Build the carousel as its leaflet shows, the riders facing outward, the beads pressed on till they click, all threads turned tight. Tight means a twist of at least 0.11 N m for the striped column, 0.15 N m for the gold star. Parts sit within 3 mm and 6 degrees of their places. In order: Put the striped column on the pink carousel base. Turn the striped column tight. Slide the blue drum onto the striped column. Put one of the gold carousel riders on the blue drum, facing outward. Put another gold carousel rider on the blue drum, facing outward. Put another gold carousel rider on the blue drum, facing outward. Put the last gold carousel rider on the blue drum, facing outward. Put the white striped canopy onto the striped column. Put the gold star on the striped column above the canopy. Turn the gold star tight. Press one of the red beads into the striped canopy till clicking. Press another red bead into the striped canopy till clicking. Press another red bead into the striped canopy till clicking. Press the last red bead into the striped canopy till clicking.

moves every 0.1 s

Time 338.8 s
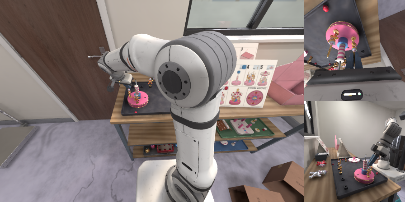C545 R459598380513588546404499528004e511520286

hold
hold
R500503500
R500507500
hold
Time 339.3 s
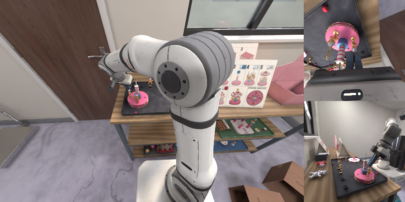C545 R459599380513587547404500528004e511520287

hold
R500502500500500500522
hold
hold
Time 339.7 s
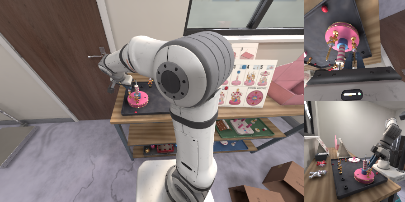C545 R459600380513587547404500528016e511520287

hold
hold
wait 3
R499490495
R498480491
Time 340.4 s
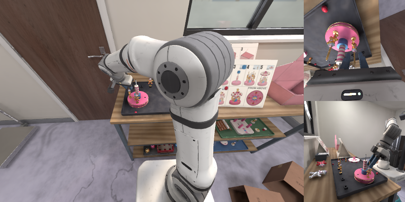C545 R459599379513587547404500528026e511520286

R497470496500501500500
R499468508500502500500
R506471527500504500500
R515477539499505500500
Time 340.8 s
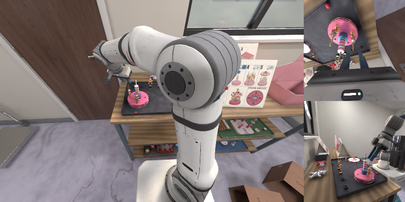C545 R459588380514587547405499530026e512520286

R527491545499505500500
R537504543499505501500
R544512540500505501500
R544514538500505500500
